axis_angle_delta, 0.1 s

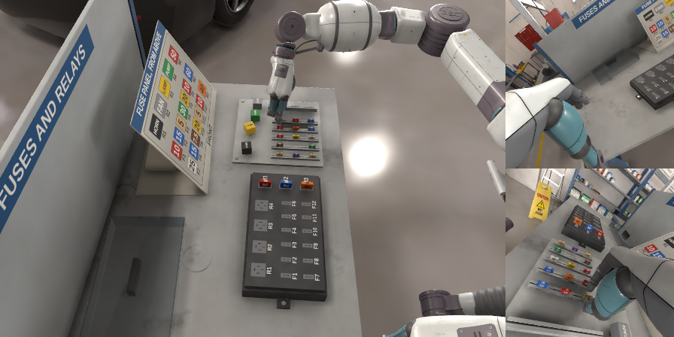R 679 -516 31, 2 9 -100, 26 96 9, 6, tips 21 40 153, 24 77 155, 9 55 93. L 501 248 288, 0 0 -100, -100 0 0, 119, tips 22 14 152, 30 -130 154, 6 -130 154. Camera 740 411 905, 1 -63 -77, -100 -4 1

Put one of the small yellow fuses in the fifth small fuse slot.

right position: 0.0 0.0 -1.1; rotation: 0.64 -0.67 0.36 0.3; gripper: 0.6; thumb: 0.0 -0.1 0.0; index: 0.0 0.0 0.0; middle: 0.0 0.0 0.0
left position: 0.0 0.0 0.0
